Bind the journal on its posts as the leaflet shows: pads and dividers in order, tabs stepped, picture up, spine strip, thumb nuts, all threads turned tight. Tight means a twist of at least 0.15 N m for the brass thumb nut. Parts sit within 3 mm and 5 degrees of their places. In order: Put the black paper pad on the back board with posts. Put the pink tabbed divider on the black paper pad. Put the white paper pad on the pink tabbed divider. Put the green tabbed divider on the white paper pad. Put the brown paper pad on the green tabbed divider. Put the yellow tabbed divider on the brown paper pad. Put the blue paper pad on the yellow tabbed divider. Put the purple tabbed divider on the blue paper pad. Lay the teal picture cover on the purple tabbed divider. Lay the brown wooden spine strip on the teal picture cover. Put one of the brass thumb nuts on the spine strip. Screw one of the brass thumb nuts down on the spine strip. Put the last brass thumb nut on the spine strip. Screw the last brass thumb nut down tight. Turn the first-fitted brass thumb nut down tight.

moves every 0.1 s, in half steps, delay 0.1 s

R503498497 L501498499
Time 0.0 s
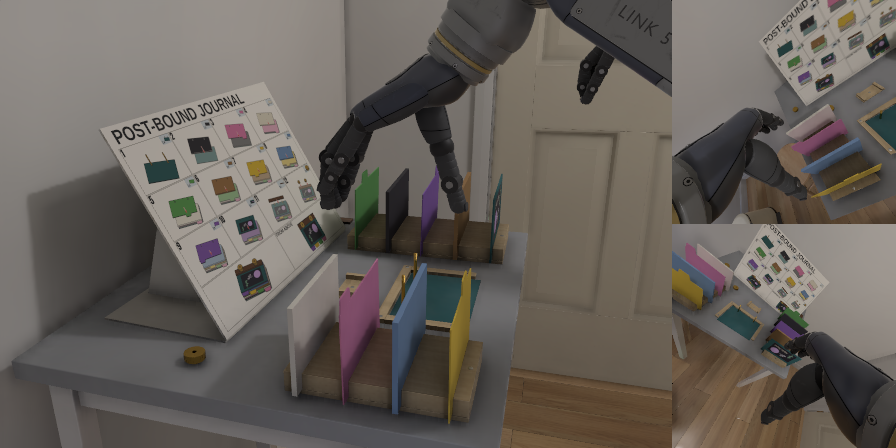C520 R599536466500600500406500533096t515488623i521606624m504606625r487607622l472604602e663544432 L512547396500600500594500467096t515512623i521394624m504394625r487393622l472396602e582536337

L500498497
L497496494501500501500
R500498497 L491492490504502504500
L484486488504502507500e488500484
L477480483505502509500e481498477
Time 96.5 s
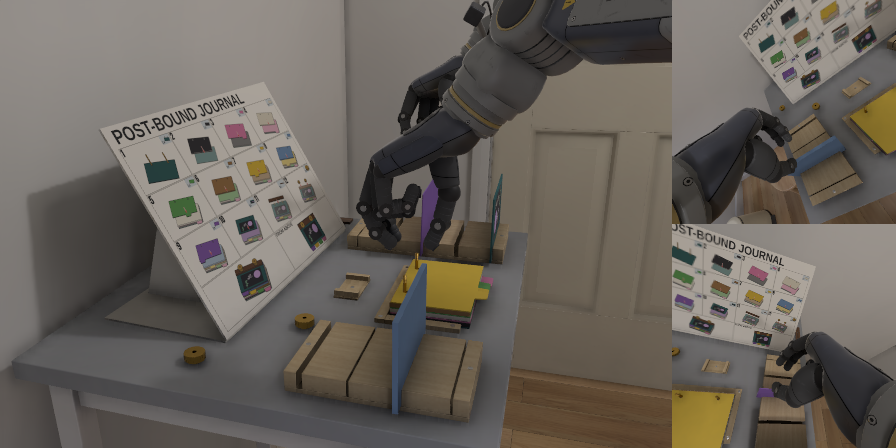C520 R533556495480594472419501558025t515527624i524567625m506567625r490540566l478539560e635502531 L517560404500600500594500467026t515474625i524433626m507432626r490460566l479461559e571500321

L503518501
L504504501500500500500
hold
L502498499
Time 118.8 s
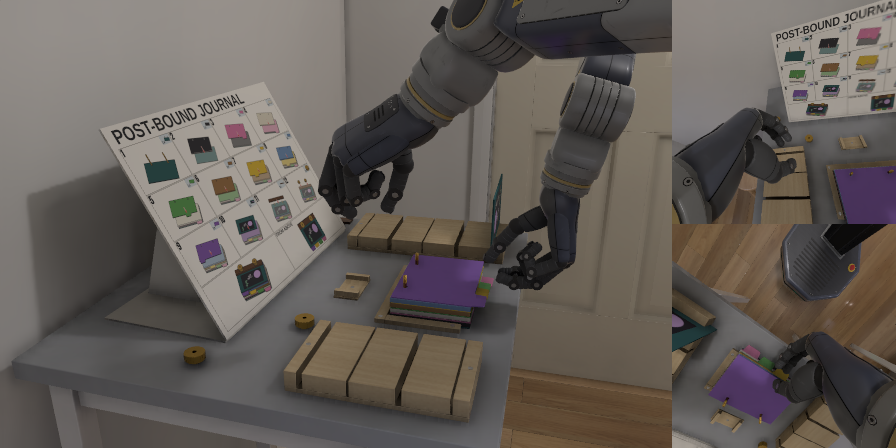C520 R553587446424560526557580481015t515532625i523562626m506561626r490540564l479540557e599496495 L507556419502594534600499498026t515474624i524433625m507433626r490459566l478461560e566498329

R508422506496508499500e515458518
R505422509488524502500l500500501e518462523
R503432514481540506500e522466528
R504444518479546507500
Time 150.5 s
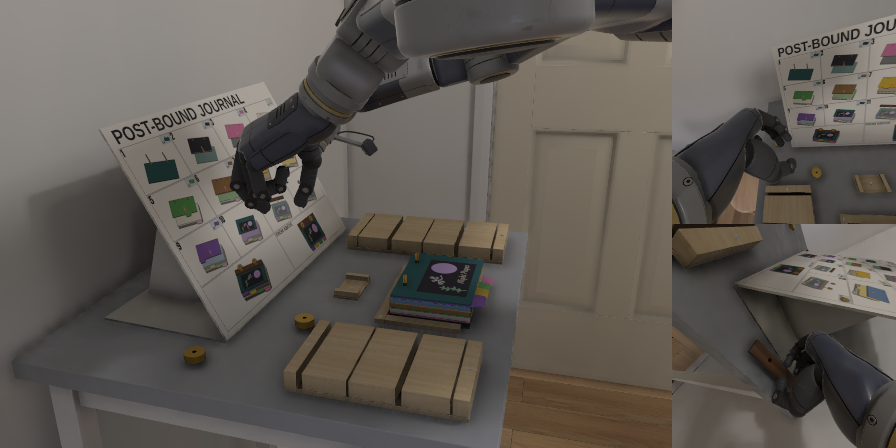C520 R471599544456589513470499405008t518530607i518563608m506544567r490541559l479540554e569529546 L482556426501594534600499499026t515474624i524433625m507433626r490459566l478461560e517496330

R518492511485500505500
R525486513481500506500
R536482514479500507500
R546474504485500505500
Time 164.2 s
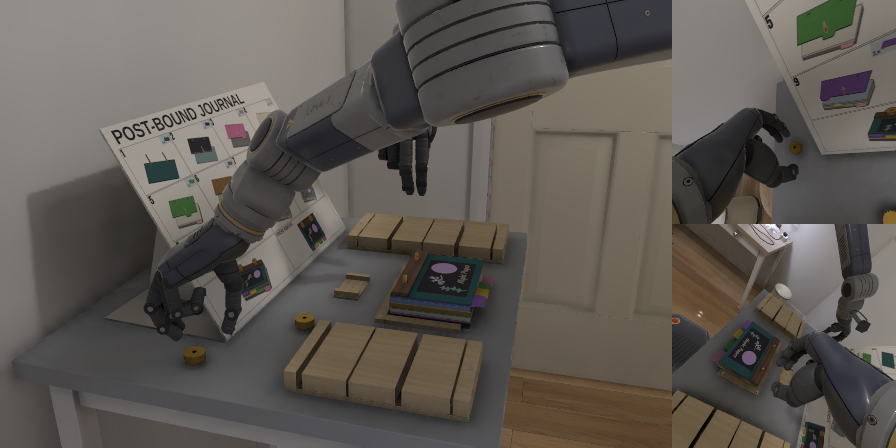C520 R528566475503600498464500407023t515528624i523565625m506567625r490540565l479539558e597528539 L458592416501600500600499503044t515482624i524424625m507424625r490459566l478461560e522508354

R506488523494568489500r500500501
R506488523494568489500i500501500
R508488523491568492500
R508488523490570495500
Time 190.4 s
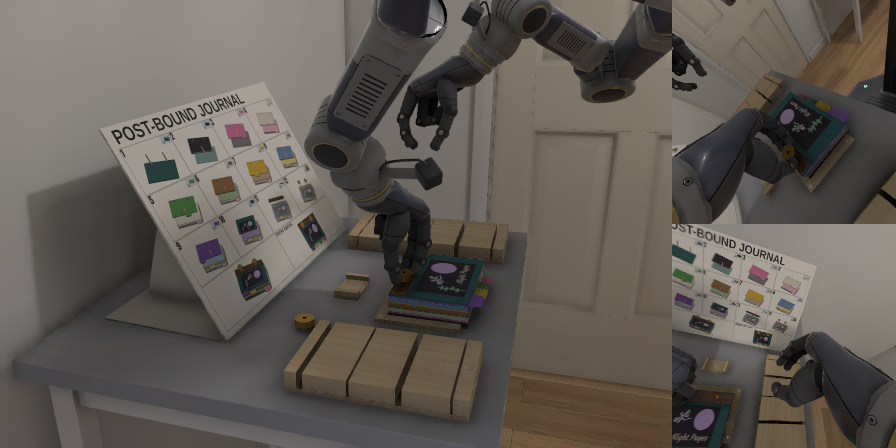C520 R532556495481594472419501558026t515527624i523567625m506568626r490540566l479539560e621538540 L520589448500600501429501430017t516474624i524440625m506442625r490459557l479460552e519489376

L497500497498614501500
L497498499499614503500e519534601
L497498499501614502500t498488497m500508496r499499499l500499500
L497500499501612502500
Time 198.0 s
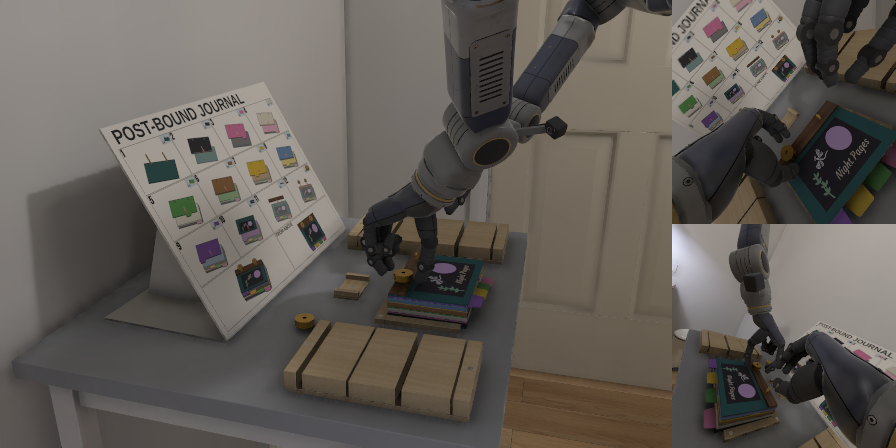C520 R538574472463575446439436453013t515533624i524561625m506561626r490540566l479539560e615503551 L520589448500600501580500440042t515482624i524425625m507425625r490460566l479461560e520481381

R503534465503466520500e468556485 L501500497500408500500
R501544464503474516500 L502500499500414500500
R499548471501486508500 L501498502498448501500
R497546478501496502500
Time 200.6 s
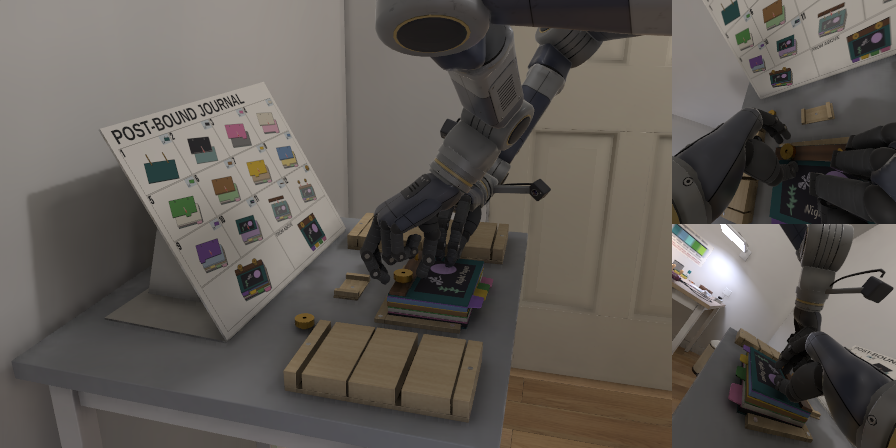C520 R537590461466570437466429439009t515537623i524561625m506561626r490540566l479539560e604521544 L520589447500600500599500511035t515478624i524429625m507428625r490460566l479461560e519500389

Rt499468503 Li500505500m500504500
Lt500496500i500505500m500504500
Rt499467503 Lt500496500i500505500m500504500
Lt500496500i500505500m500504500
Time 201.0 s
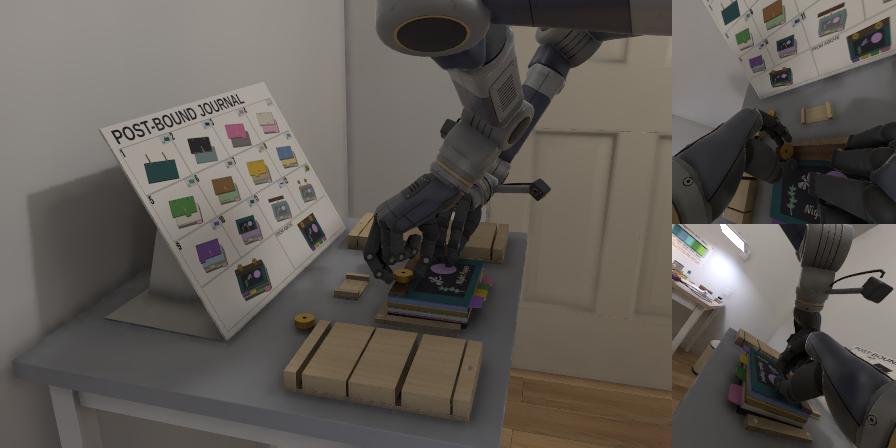C520 R537590460466570437466429439009t515536623i524561625m506561626r490540566l479539560e604521544 L520589447500600500599500511025t515474624i524435625m507433625r490460566l479461560e519500389

Rt499466503 Lt500496500i500505500m500504500
Lt500501500i499500500m500504500
Rt499466503 Lt500496499i499503499m500501500
L502500499t501489497i499506498m499503498r500500498l500500498
Rt499466502 Lt501486497i499507498m499504498r500500497l501500497
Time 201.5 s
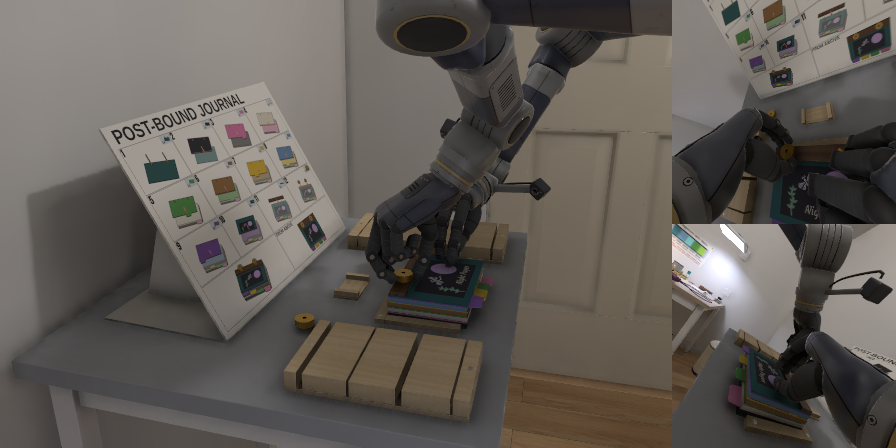C520 R537590460466570437467428439010t515536624i524561625m506561626r490540566l479539560e604521544 L520589447500600500599500511020t515472624i524438626m507436625r490460566l479461560e519500388

Lt501488497
L501498497500520500500t501488497i499508498m500505498r500500497l501499497
Rt499465502 L499498498500556500500r500500497e496470461
L499500498500582500500m500506498l500500498e496456442
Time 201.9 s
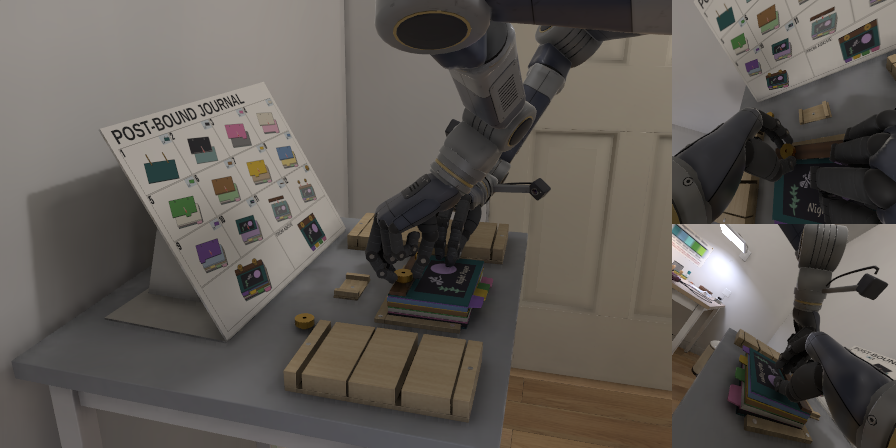C520 R537590460466570437467428439010t515536624i524561625m506561626r490540566l479539560e604521544 L520589447500600500600500499018t515471624i524438626m506437625r491460562l479460556e519499387

L499500498500590500500t500486496i498508497r499500497l500500498
L501500497500592500500t501484495i498509497m500506498l500500498e502472423
L499500498502592499500t501483495r500499497l500499498
Rt500466502 L499498498502570499500m500507497l500499498e507474451
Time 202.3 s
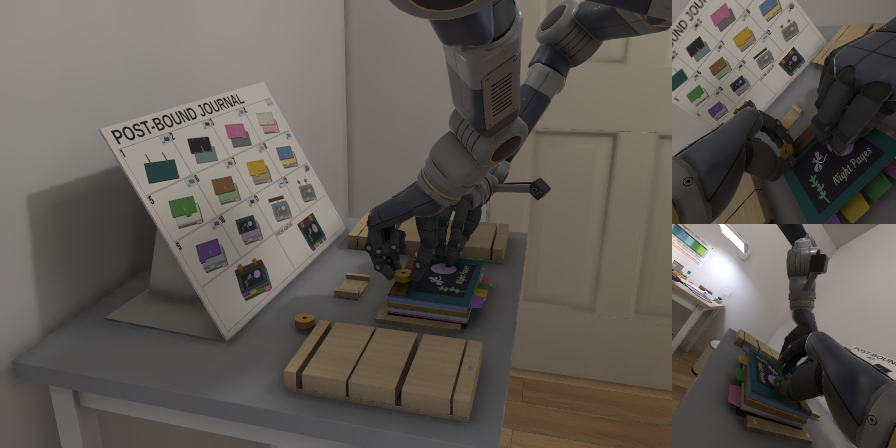C520 R537590460466570437466428439011t515535624i524561625m506561626r490540566l479539560e604521544 L520590447500600500577500436017t515470624i524439626m506437625r490460559l479460553e519491374

L499498498500534500500
Rt500467502 Li498510497r499499499l500499499
hold
hold
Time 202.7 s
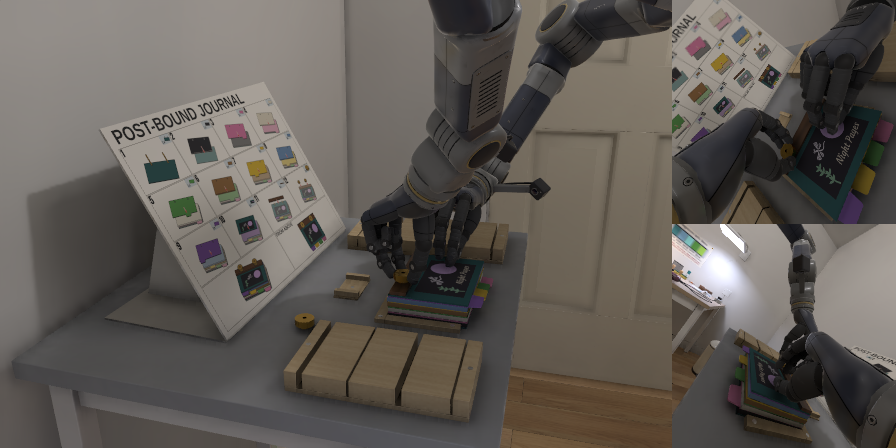C520 R537590460466570437466428439010t515535624i524561625m506561626r490540566l479539560e604521544 L520589447500600500559500420017t515470624i524439626m506437625r490459557l478459551e519487368

L499500498502528499500r500498499
L499500498502558499500
L499498498500568500500
L497498499500568500500
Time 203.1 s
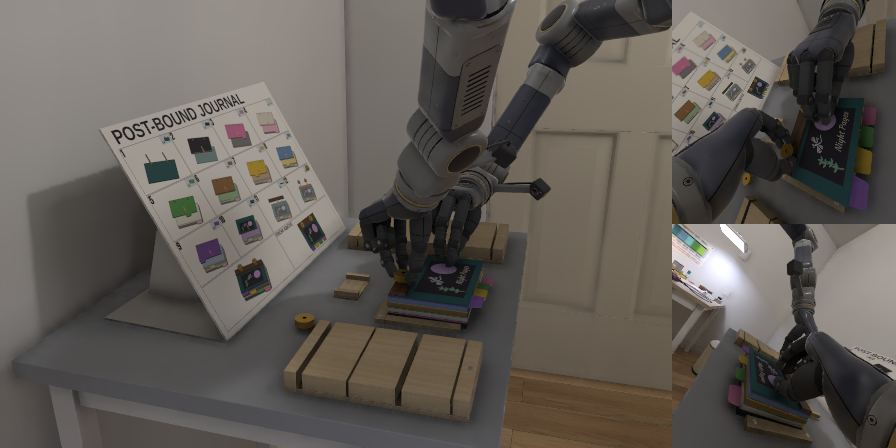C520 R537590460466570437466428439011t515535623i524561625m506561626r490540566l479539560e604521544 L520590447500600500535500406017t515470624i524439626m506437625r490457556l478458551e520483368

L498498501501568502500
L498498501501564502500e503488535
L497500499500540500500
L499500498
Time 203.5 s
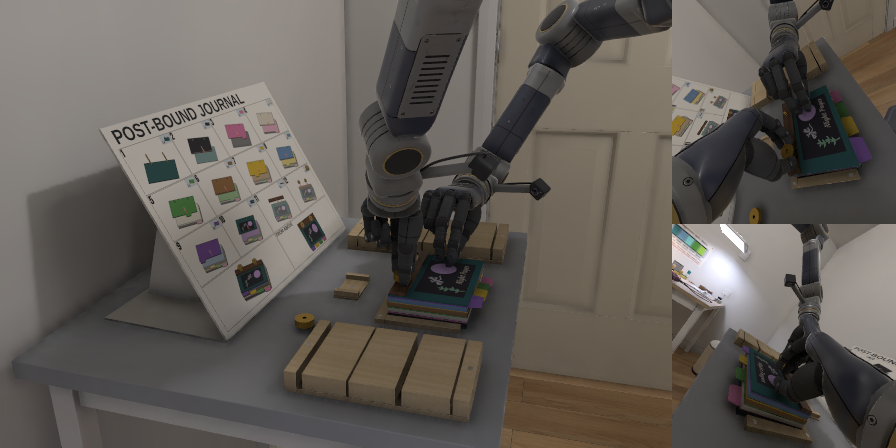C520 R537590460466570437466428439011t515535623i524561625m506561626r490540566l479539560e604521544 L520589447500600501488500401017t516471624i524439626m506438625r490457556l478458551e522476377

Lt499483495m500506498
hold
L498500501500506500500
L498498501500538500500e497512509
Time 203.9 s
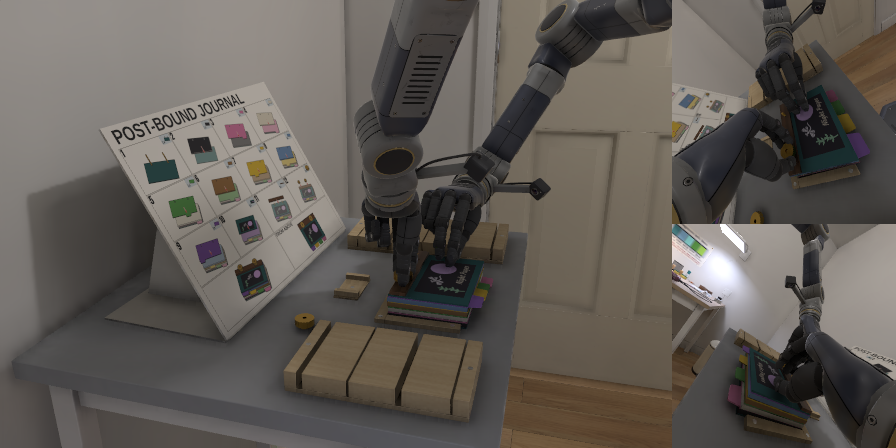C520 R537590460466570437466428439011t515535623i524561625m506561626r490540566l479539560e604521544 L520589447500600500485500401017t515470624i524439626m506437625r490457556l478458551e522476377

L499498503500574500500e492530513
L499500503500590500500e487550513
L498500501500586500500e487562511
L498498501500552500500
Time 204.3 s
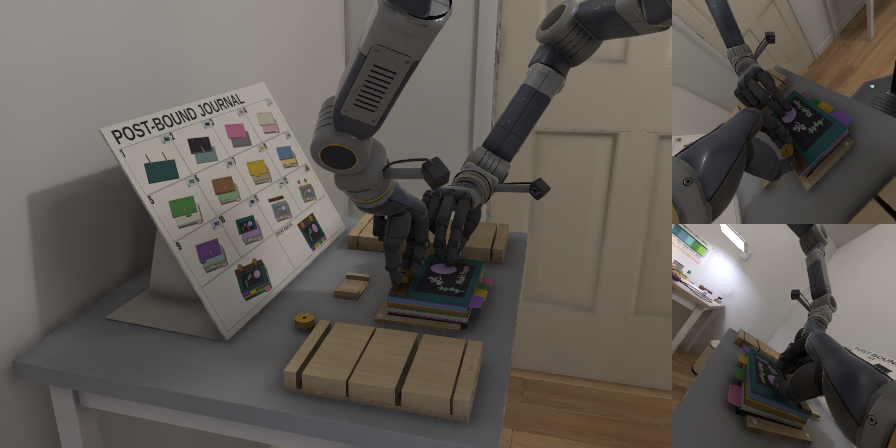C520 R537590460466570437466429439011t515535623i524561625m506561626r490540566l479539560e604521544 L520589447501600500436501423017t515471624i524439626m506438625r490457556l478458551e520482379

hold
L498500501
hold
Lt500488496i499508497m500505498
Lt500496499i499503499m500502499
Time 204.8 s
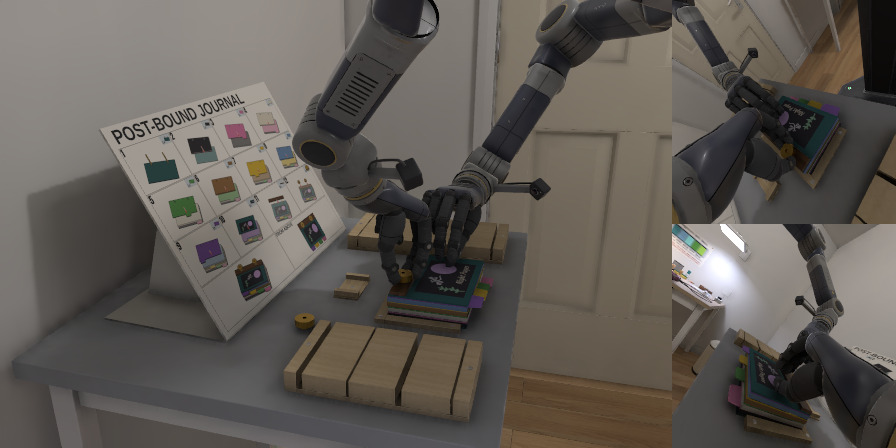C520 R537590460466570437466428439011t515535623i524561625m506561626r490540566l479539560e604521544 L520589447501600500426501433017t515470624i524439626m506437625r490457556l478458551e519487380

Lt500501500i500499500m500499500
Lt500502500i500498500m500498500
Lt500503500i500497500m500497500
Lt500504500i499496500m500496500
L502500499500502500500t500510500i500487499m500490500r500502504l501502502
Lt500508500i499489499r500501503l500501503
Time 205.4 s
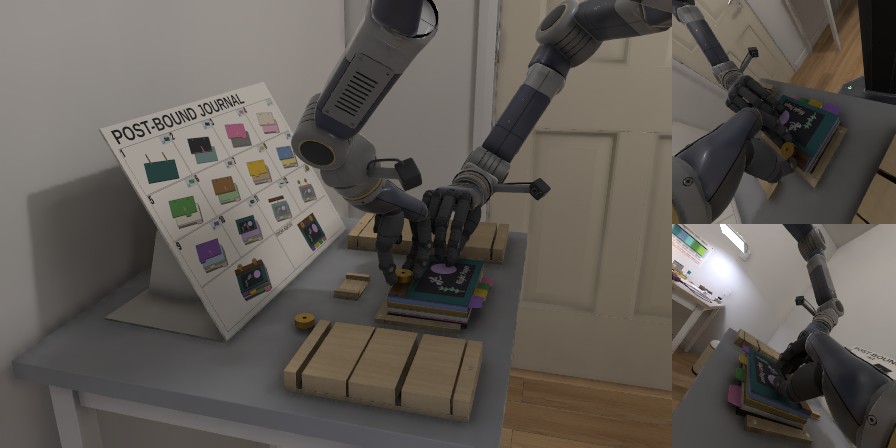C520 R537590460466570437466428439011t515535623i524561625m506561626r490540566l479539560e604521544 L519589447500600500426501433025t515474624i524434626m506433625r490457556l478458551e519487380

Lt500505500i500494500r500502506l500502506
Lr500500504
L502500499500494500500i500501500r500500504l500500503e499506490
L502500499500460500500r500500502l501500502e501494464
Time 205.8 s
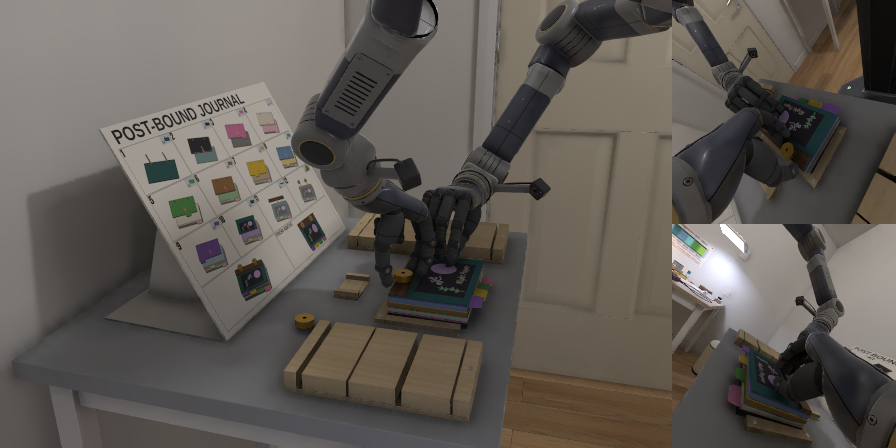C520 R537590460466570437466428439011t515535623i524561625m506561626r490540566l479539560e604521544 L519589447500600500425501434042t515482624i524424626m506425625r490459562l478461557e519487380

L500500500500424500500r500500502
L500498500500408500500
Rt499467502 L502498499500406500500r500501501l500500501
L502500499500406500500r500501501
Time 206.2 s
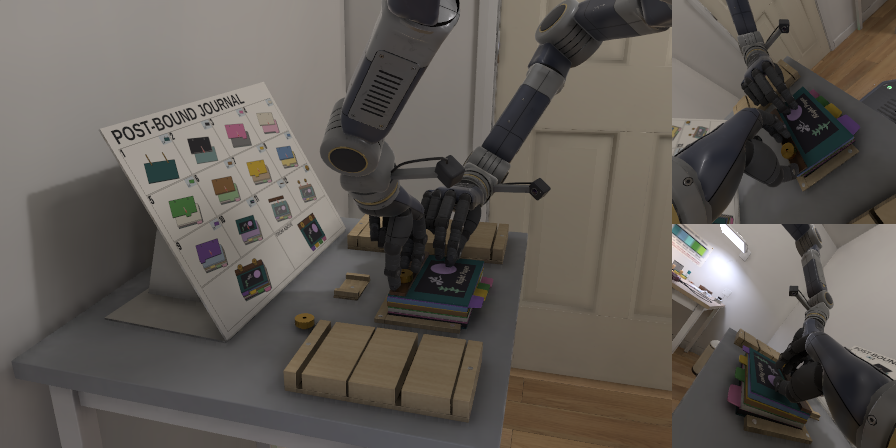C520 R537590460466570437466428439011t516535623i524561625m506561626r490540566l479539560e604521545 L520590447500600500465500406042t515482624i524425625m506425625r490459565l479461559e520483373

L500500500501406502500r500501501
L500498500501406502500
L500498500501406502500e498504532
L498500501500406500500e487548506
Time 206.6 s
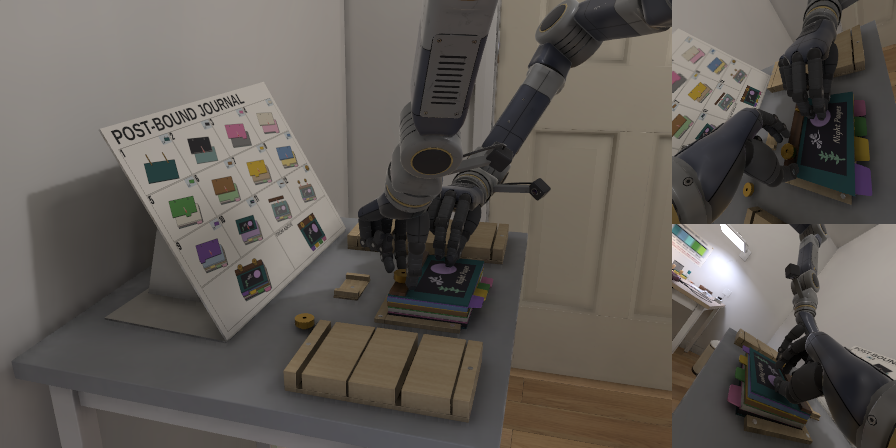C520 R537590460466570437466428439011t515535623i524561625m506561626r490540566l479539560e604521544 L520589447501600501536501407042t515482624i524425625m506425625r490460566l478461560e522476376

L500502500498406501500e479596482
L501502497497406499500e484612495
L502502499497406499500
L501502502498408501500
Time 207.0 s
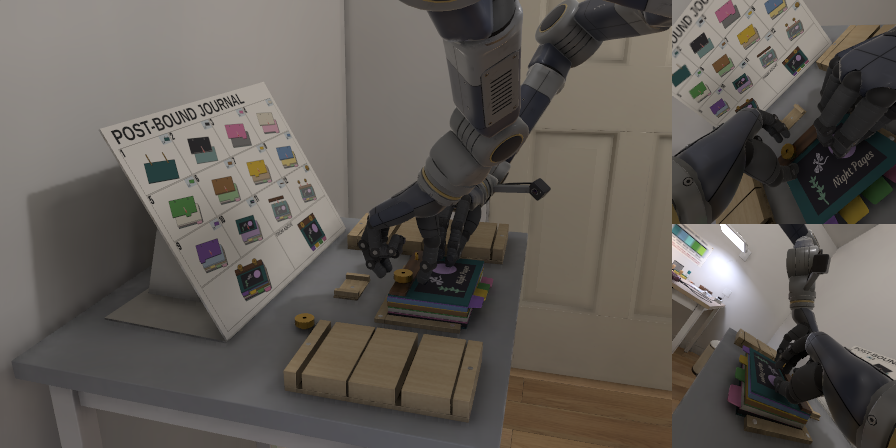C520 R537590460466570437466429439011t515535623i524561625m506561626r490540566l479539560e604521544 L520589447501600501589500454042t515482624i524425625m506425625r490460566l478461560e518492375

L503502503498414501500e505552566
L503500501498446501500
Rt500468503 L501500502
Rt500468503
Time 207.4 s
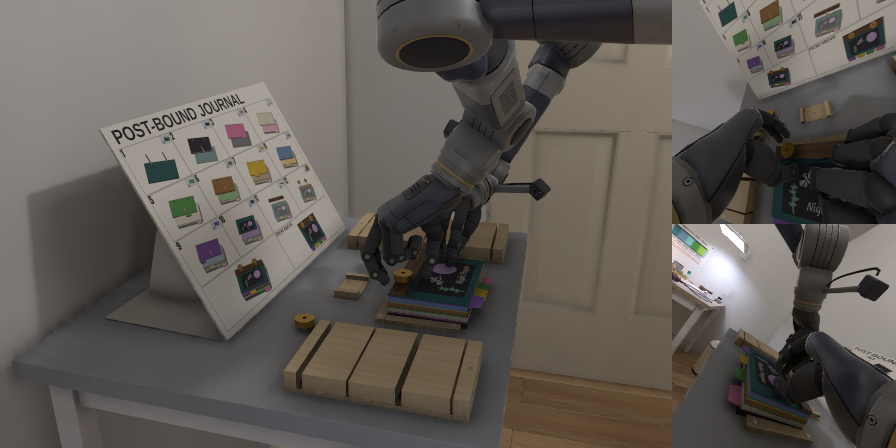C520 R537590460466570437467428439011t515535623i524561625m506561626r490540566l479539560e604521545 L520590447500600500599500511042t515482624i524425625m506425625r490460566l478461560e519503386

Rt500469503 L500500500500500500500
hold
Rt500470503 L501500502
Lt500496500i500504500m500504500
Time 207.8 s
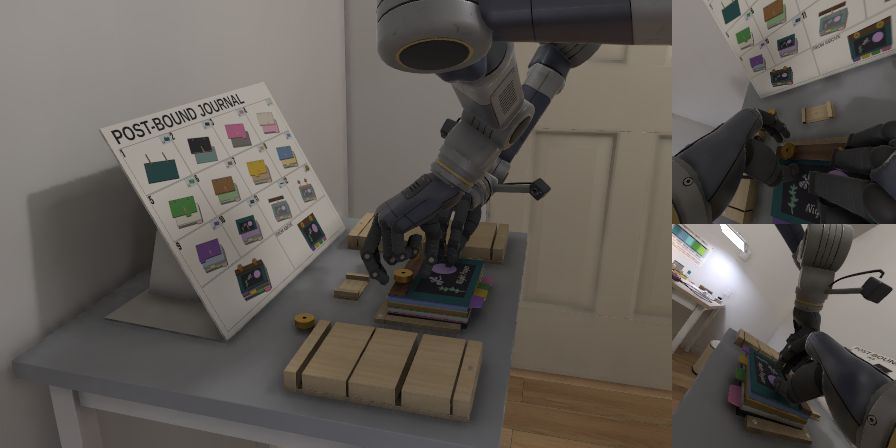C520 R537590460466570437467428439011t515535623i524561625m506561626r490540566l479539560e604521545 L520589447500600500599500512042t515482624i524425625m506425625r490460566l478461560e519503386

Rt500471503 L500500500t500495500i500505500m500505500
L500500500t500495500i500505500m500505500
Rt500472503 Lt500496500i500505500m500505500
Lt500496500i500505500m500505500
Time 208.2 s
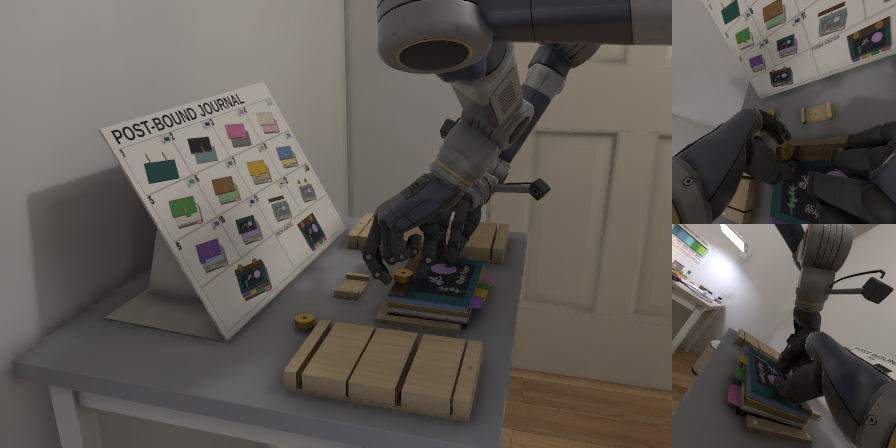C520 R537590460466570437467428439011t515535623i524561625m506561626r490540566l479539560e604521545 L520589447500600500599500512033t515477624i524430625m506429625r490460566l478461560e519503386

Rt500473504 Lt500496500i500505500m500505500
Lt500496500i500505500m500505500
Rt500473504 Lt500495500i500505500m500505500
Rt500473503 Lt500495500i500505500m500501500
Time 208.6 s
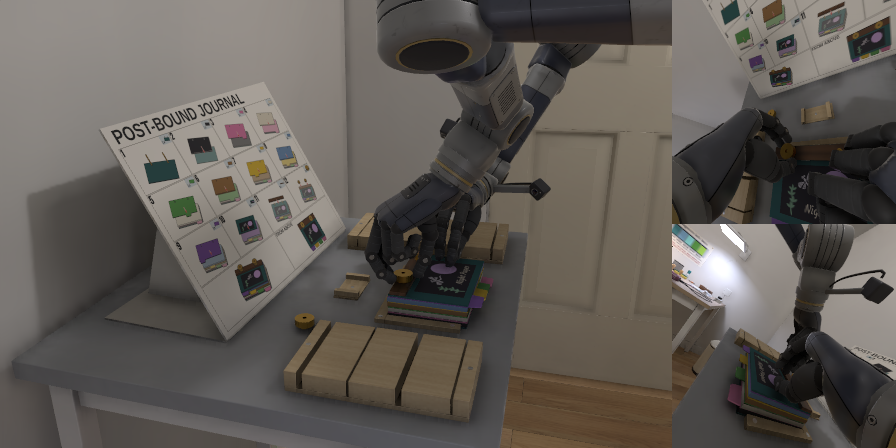C520 R537590461466570437466429439010t516536623i524561625m506561626r490540566l479539560e604521545 L520589447500600500599500512022t515473624i524436625m506435625r490460566l478461560e519503387

Rt500472503 Lt500497499i500502499m500502499
Lt500491497i499504498m500505497r500500498l501500498
Lt501485495i498507497m500508496r500500497
Rt499471503 L500500500500506500500t501488497i499506499m500506498r500500497l501500497
L499498498500538500500r500500497
L499498498503574501500r500500497l501500498e495462447
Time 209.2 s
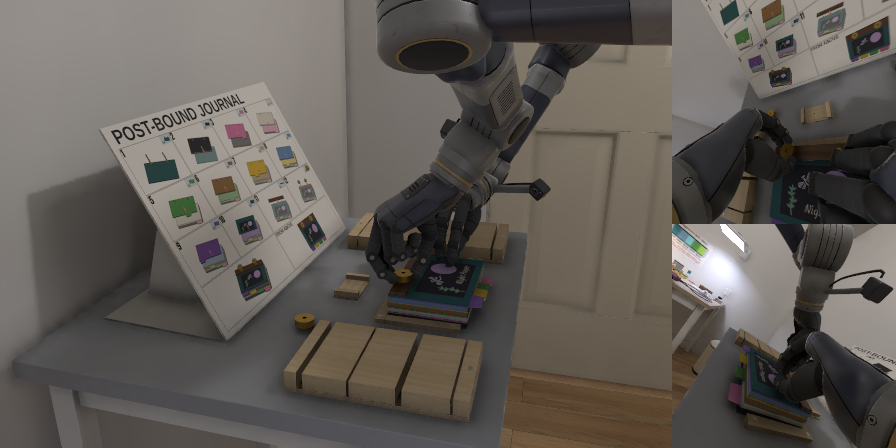C520 R537590461466570437466429439009t516537623i524561625m506561626r490540566l479539560e604521545 L520590447500600500600500510018t516471624i524438625m507437625r490460563l479461557e519503386

L499500498503588501500t499489497i499505498r500500497l500500498
Rt499471503 L499500498500590500500t499487496i499505498m499506498r500500497l500500498e501452434
L499500498500592500500t499485496i499506498l500500498e506446441
L499498498500586500500t499483495i499507498m500507497r500499498l500499498e508464442
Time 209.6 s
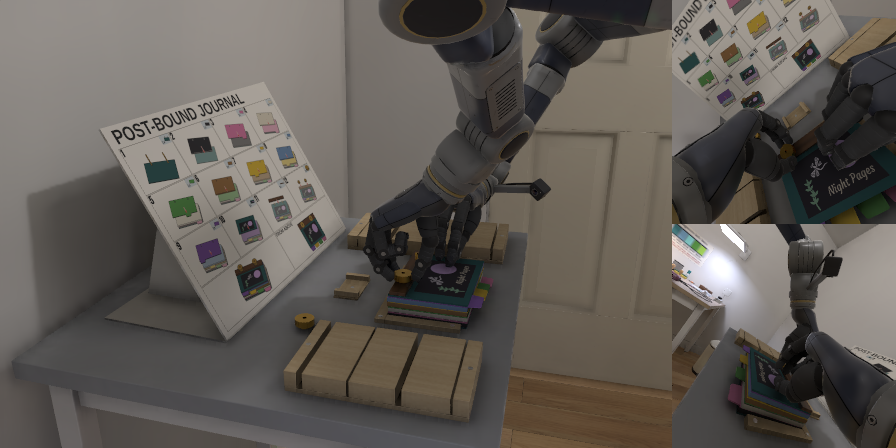C520 R537590460466570437466429439010t515536623i524561625m506561626r490540566l479539560e604521544 L520590447500600500587500451018t517471624i524439625m506437625r490460560l479461554e518494374

L499498496500552500500t499484495l500499498
L497498499502518499500m500508497r500499498
Rt499471503 L497498499t498485495r499499499l500499499
Lt498487496i498506498m500507497l500499499
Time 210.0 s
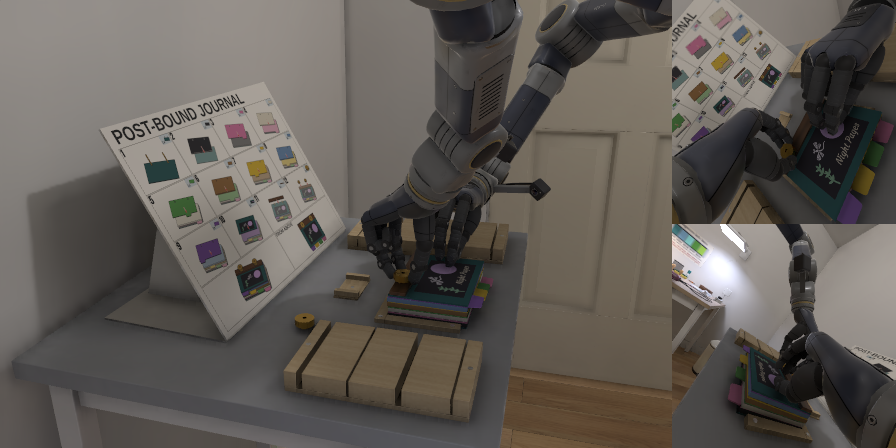C520 R537590460466570437466429439010t515536623i524561625m506561626r490540566l479539560e604521544 L520590447500600500560500420017t517470624i524439625m506437625r490459557l479460552e519489366

L497498499501504502500t497488497r500499499l500499499
L497500499501528502500t498487496r500498499
L497500499500554500500t498484495i499508497m499508497
L497498499500566500500
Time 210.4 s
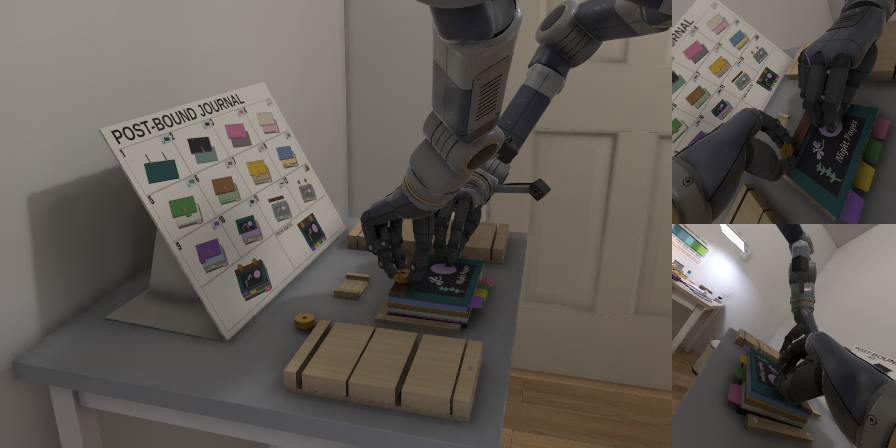C520 R537590460466570437466429439010t515536623i524561625m506561626r490540566l479539560e604521544 L520590447500600500552500415018t517471624i523438625m507437625r490458556l478458551e520488366

L497498499500570500500
L496498501500570500500t497485495i499507498e508458556
Rt499472503 L496498501500564500500
L497498499500538500500
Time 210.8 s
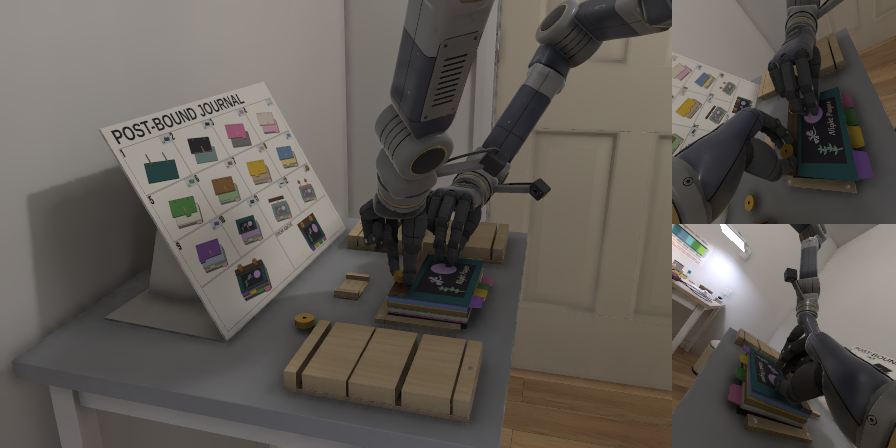C520 R537590460466570437466429439010t515536623i524561625m506561626r490540566l479539560e604521544 L520590447500600500503500400017t517471624i524439625m506438625r490457556l478458551e522476375

L497498499500514500500
Rt499473504
hold
L498498501501506502500e499506496
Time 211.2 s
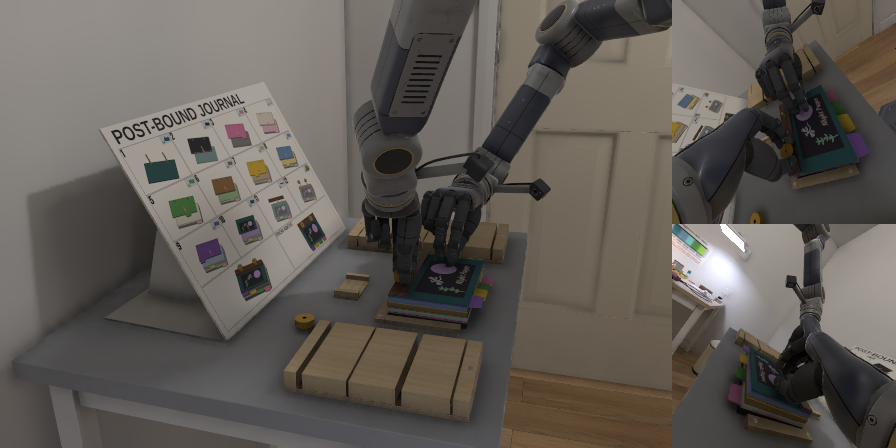C520 R537590460466570437466429439010t515536623i524561625m506561626r490540566l479539560e604521544 L520590447500600500485500401017t517470624i524439625m506438625r490457556l478458551e522476378

L496498501501538502500e496514508
L497498503502572499500e492530513
Rt498472503 L499498503500588500500t496484495e487552511
L498498501500586500500e488558508
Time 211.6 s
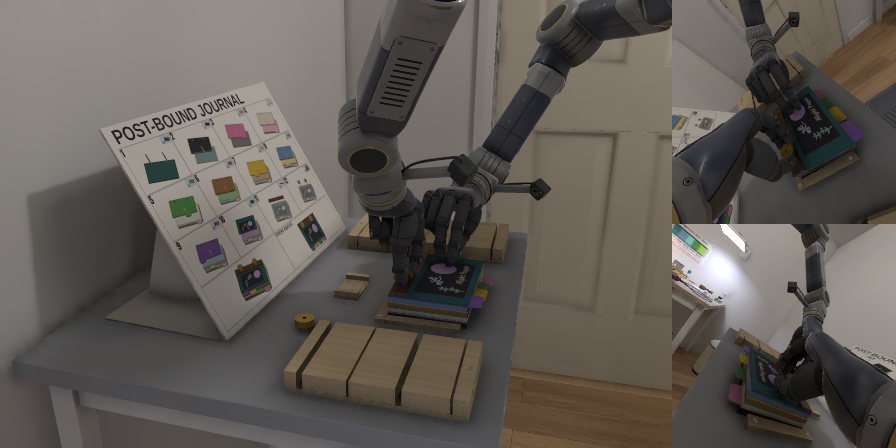C520 R537590460466570437466429438009t515537623i524561625m506561626r490540566l479539560e604521544 L520590447500600501458501409017t517471624i524439625m506438625r490457556l478458551e521479379

Rt498472503 L496498501500552500500
Rt498471503 L496498501500518500500
Le498510501
hold
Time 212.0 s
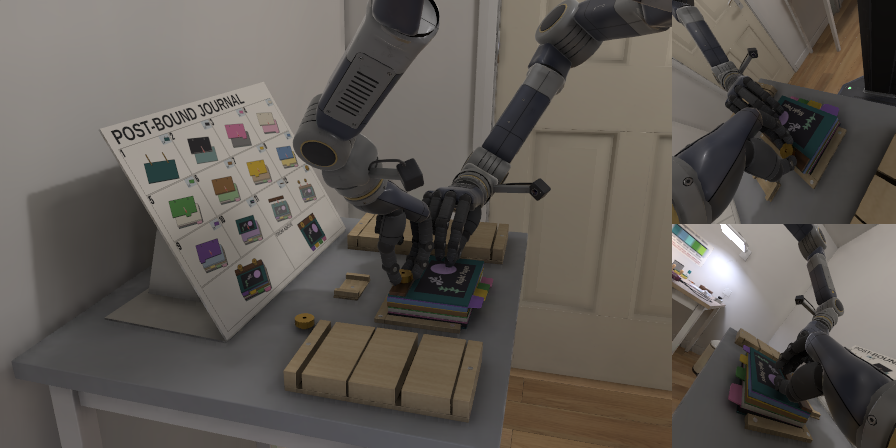C520 R537590461466570437466429439009t515537623i524561625m506561626r490540566l479539560e604521544 L520590447501600500426501433017t516470624i524439625m506437625r490457556l478458551e519487380

Lt496485496m501508497
Rt498470503 Lt497489497i499505499m501506498
Lt499496499i499502499m500502499
Lt500501500i500499500m499500500
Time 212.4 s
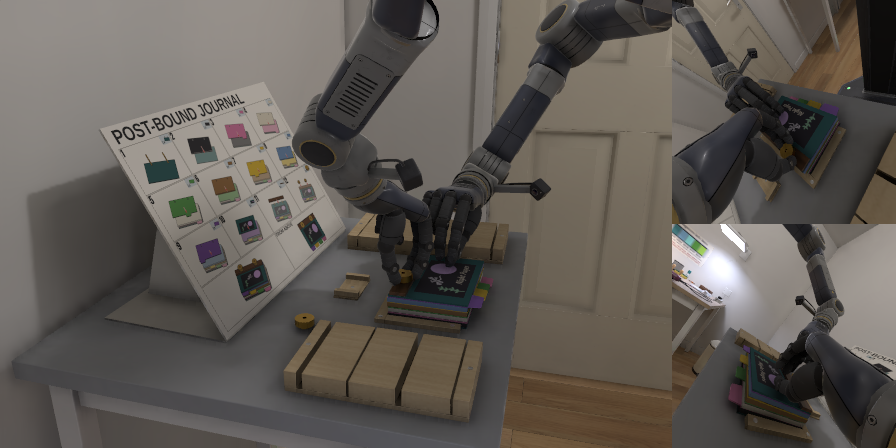C520 R537590460466570437466429439009t515537623i524561625m506561626r490540566l479539560e604521544 L520590447501600500425501433017t516470624i525439625m507437626r490457556l478458551e519487380

Lt500502500i500498500m499498500
Rt498469503 Lt499503500i500497500m499497500
Lt499504500i500497500m500496500
Lt499509500i500488500m500490500r500502504l500501504
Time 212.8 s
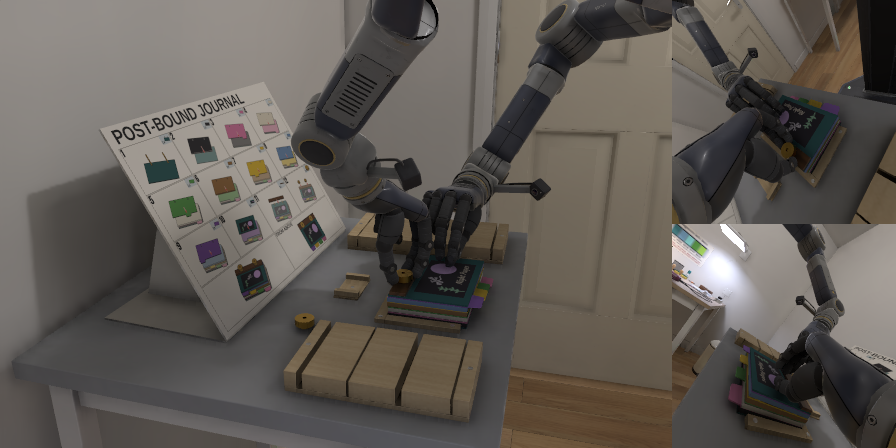C520 R537590460466570437466429439009t515536623i524561625m506561626r490540566l479539560e604521544 L519589447500600500425501433024t516473624i525435626m505434626r490457556l478458551e519487380

L502500499i499489500m501492500r500501504l500501503
Li499494500r500502507l501502506
Rt498468503 Ll501500503
L502500499500494500500r500501505l500500503
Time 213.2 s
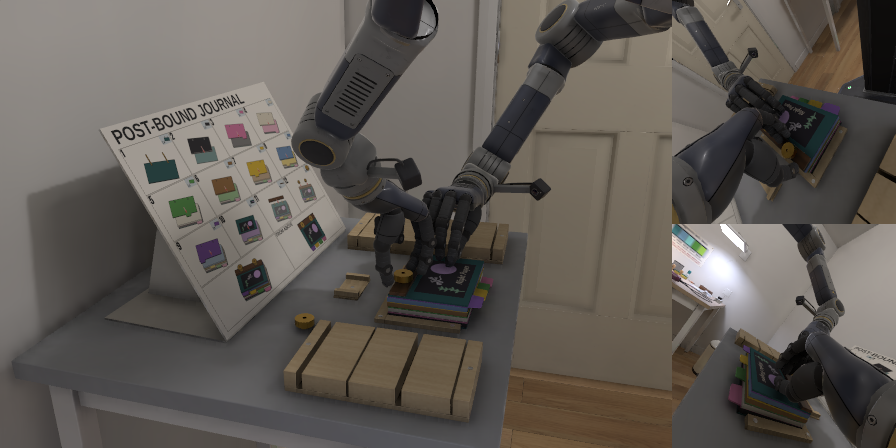C520 R537590460466570437466429439010t515536623i524561625m506561626r490540566l479539560e604521544 L519589447500600500425501433041t515481624i524424626m506425626r490459562l478460556e519487380

L502502499498460501500r500500502l500501502e499502460
Rt498468502 L500500500498424501500r500500502l500501502
L502498499502408499500
L501498497502406499500
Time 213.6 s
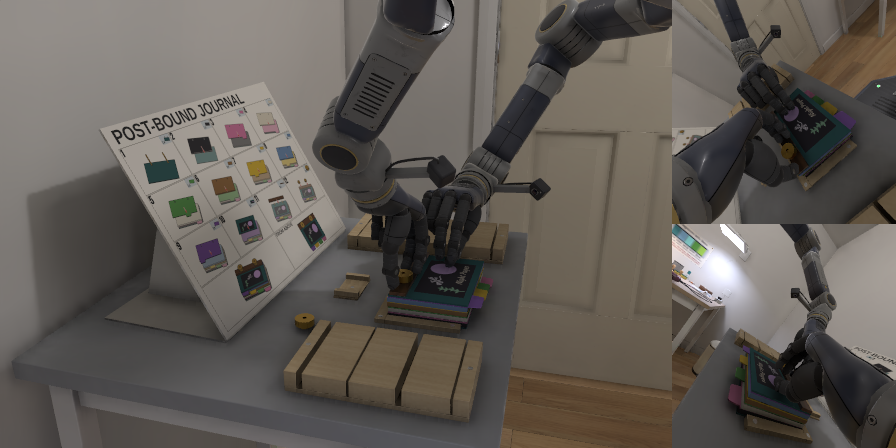C520 R537590460466570437466428439011t515535623i524561625m506561626r490540566l479539560e604521544 L519590447500600500456500410042t515482624i524425626m506425626r490460566l478461559e519486373

L500500500500406500500l501500501
L501500502500406500500
Rt498470503 L501500502501406502500
L498500501501406502500e501496540
